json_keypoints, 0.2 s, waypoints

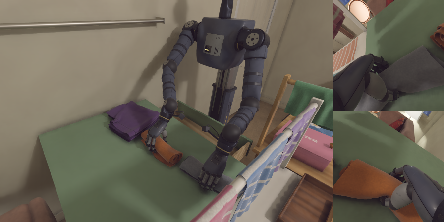R 629 133 819, 2 17 -98, 100 0 2, 47, tips 15 21 124, 21 81 126, 4 86 125, -12 84 121, -27 85 110. L 588 403 818, -2 -5 -100, -99 -17 2, 62, tips 15 -7 124, 21 -84 126, 4 -84 125, -13 -84 122, -27 -85 109. Base. Camera 1039 646 1441, -56 -64 -53, -76 65 3
{"right": {"points": [626.6, 112.0, 937.1, 595.0, 132.8, 818.3, 662.2, 132.7, 819.4], "thumb": [15.4, 21.3, 124.3], "index": [20.9, 81.1, 125.6], "middle": [4.4, 86.1, 125.2], "ring": [-12.4, 84.3, 121.5], "little": [-27.2, 85.2, 109.7]}, "left": {"points": [589.9, 408.8, 937.6, 547.4, 395.9, 818.8, 628.5, 409.7, 816.8], "thumb": [15.2, -6.8, 124.5], "index": [20.7, -84.4, 125.6], "middle": [4.1, -83.7, 125.4], "ring": [-12.8, -84.0, 121.9], "little": [-27.1, -85.0, 109.3]}, "base": [0.0, 0.0, 0.000]}

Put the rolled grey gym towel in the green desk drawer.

{"right": {"points": [628.2, 112.1, 936.3, 603.9, 133.0, 817.7, 656.2, 132.8, 818.5], "thumb": [15.9, 28.1, 122.6], "index": [20.9, 73.5, 125.1], "middle": [4.4, 77.7, 124.7], "ring": [-12.4, 75.8, 121.5], "little": [-27.2, 77.7, 109.1]}, "left": {"points": [591.3, 409.4, 937.4, 552.5, 397.1, 818.5, 626.1, 409.7, 816.6], "thumb": [15.2, -11.2, 124.5], "index": [20.7, -80.4, 125.6], "middle": [4.1, -79.5, 125.4], "ring": [-12.8, -80.0, 121.9], "little": [-27.2, -82.0, 109.5]}}
